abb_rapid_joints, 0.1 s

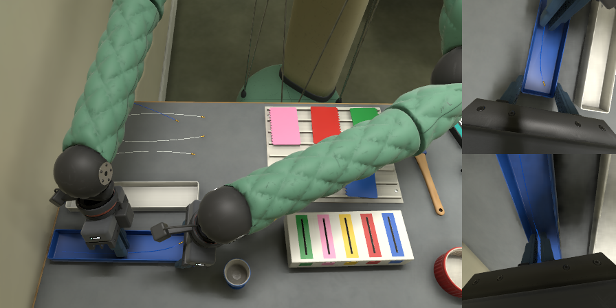R joints 58 -11 -46 28 44 -63 76, 1017 184 874, 19 30 -93, -72 -60 -35, 8. L joints 42 33 -46 72 62 -66 -30, 937 274 868, 26 -33 -91, -78 -63 0, 60. Torso joints 884. Camera 1029 472 1590, -38 -31 -87, -64 77 1
T_ROB_R: MoveAbsJ [58.4,-11.0,-45.9,28.2,43.7,-62.8,76.1], vmax, fine, tool0;
T_ROB_R: g_MoveTo 8.0;
T_ROB_L: MoveAbsJ [42.2,33.2,-46.3,72.1,61.8,-65.9,-29.7], vmax, fine, tool0;
T_ROB_L: g_MoveTo 59.7;
Set_torso [884.3];

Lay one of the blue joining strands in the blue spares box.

T_ROB_R: MoveAbsJ [58.4,-10.8,-45.9,28.7,43.7,-63.1,76.3], vmax, fine, tool0;
T_ROB_R: g_MoveTo 9.0;
T_ROB_L: g_MoveTo 56.6;
